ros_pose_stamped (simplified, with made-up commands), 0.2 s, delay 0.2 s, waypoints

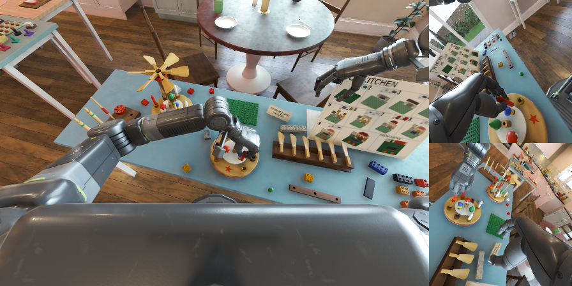R 433 -380 331, 0 0 -100, 42 91 0, 51, tips 15 14 124, 24 79 125, 6 80 125, -10 40 66, -21 39 60. L 288 -111 181, 0 0 -100, 15 99 0, 5, tips 15 -37 124, 24 -56 125, 6 -58 125, -10 -43 56, -22 -42 51. Base. Head 0 62. Camera 57 -3 705, 47 0 -89, 0 -100 0
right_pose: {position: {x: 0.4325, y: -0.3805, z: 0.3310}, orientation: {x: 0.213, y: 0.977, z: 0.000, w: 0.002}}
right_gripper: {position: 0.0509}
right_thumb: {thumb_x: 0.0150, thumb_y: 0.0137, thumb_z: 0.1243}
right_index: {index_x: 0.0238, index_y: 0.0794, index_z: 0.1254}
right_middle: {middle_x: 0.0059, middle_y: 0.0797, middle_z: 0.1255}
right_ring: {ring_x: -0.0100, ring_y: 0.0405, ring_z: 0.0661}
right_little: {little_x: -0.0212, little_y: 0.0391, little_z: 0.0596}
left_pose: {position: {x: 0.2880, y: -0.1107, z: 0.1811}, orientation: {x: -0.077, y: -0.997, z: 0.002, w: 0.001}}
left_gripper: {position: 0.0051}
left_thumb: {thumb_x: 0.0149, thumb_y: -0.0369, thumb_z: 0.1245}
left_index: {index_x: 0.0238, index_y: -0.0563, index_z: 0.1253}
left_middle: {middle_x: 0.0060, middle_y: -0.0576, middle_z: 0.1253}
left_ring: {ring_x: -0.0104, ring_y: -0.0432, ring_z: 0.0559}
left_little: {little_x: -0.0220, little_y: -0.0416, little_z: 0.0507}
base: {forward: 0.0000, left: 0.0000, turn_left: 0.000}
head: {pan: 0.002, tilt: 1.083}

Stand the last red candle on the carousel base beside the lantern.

right_pose: {position: {x: 0.4322, y: -0.3798, z: 0.3314}, orientation: {x: 0.213, y: 0.977, z: 0.000, w: 0.002}}
right_gripper: {position: 0.0511}
right_thumb: {thumb_x: 0.0153, thumb_y: 0.0139, thumb_z: 0.1244}
right_index: {index_x: 0.0237, index_y: 0.0789, index_z: 0.1254}
right_ring: {ring_x: -0.0100, ring_y: 0.0400, ring_z: 0.0655}
right_little: {little_x: -0.0209, little_y: 0.0392, little_z: 0.0597}
left_pose: {position: {x: 0.2747, y: -0.1316, z: 0.1289}, orientation: {x: -0.135, y: -0.991, z: 0.004, w: 0.001}}
left_gripper: {position: 0.0000}
left_thumb: {thumb_x: 0.0161, thumb_y: -0.0509, thumb_z: 0.1199}
left_index: {index_x: 0.0220, index_y: -0.0485, index_z: 0.1225}
left_middle: {middle_x: 0.0054, middle_y: -0.0509, middle_z: 0.1218}
left_ring: {ring_x: -0.0098, ring_y: -0.0420, ring_z: 0.0560}
left_little: {little_x: -0.0213, little_y: -0.0408, little_z: 0.0516}
base: {forward: 0.0000, left: 0.0004, turn_left: 0.000}
head: {pan: 0.003, tilt: 1.076}
